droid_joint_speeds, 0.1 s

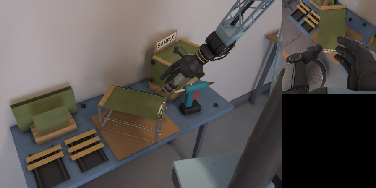R joints 19 21 17 131 62 37 -28, 579 136 301, 17 61 -77, 88 -45 -16, 38, tips 0 -32 176, 30 29 178, 0 29 178, -30 30 178. Torso joints 572. Base. Camera -243 426 986, 74 -16 -65, -19 -98 3

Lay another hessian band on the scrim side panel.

[-0.28, 0.05, 0.54, -0.31, -1.35, -0.27, 1.45, 0.75, 0.000, 0.000, 0.000, 0.000, 0.000, 0.000, 0.000, 0.000, 0.000, 0.000, 0.000, 0.000, 0.002, 0.000, 0.000, 0.00]
